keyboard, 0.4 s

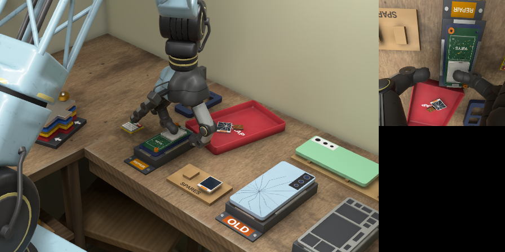R 2 766 1165, 2 100 -2, -72 3 69, 40, tips 0 -33 158, 30 125 157, 0 30 159, -30 122 159. Camera 806, 1 53 85, 100 -2 0

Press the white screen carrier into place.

> f14 z2 middle 0 1 1
